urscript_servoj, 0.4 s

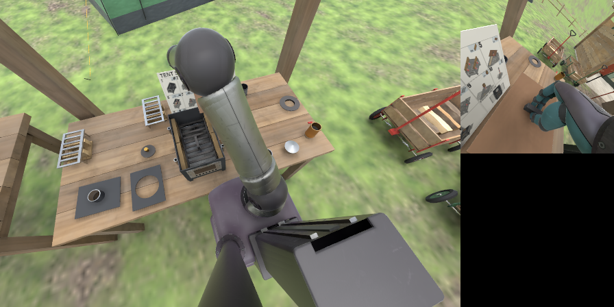R joints -26 37 -17 83 -27 73 114, 570 20 261, 0 0 -100, -2 -100 0, 7, tips 15 35 124, 24 57 125, 7 58 125, -10 43 56, -22 42 51. Torso joints 597. Base. Camera 1 135 801, 41 -14 -90, -32 -95 0
servoj([-0.4599, 0.6425, -0.2934, 1.4439, -0.4778, 1.2706, 1.9889])
rq_move(236)
set_thumb([0.015, 0.035, 0.124])
set_index([0.024, 0.057, 0.125])
set_middle([0.007, 0.058, 0.125])
set_ring([-0.010, 0.043, 0.056])
set_little([-0.022, 0.042, 0.051])
set_torso([0.597])
set_base([0.000, 0.000, 0.0000])

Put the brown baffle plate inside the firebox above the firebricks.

servoj([-0.6418, 0.6594, -0.2225, 1.4942, -0.4549, 1.3324, 2.2069])
rq_move(255)
set_thumb([0.017, 0.051, 0.119])
set_index([0.022, 0.050, 0.123])
set_middle([0.006, 0.051, 0.122])
set_base([0.000, 0.000, 0.0001])
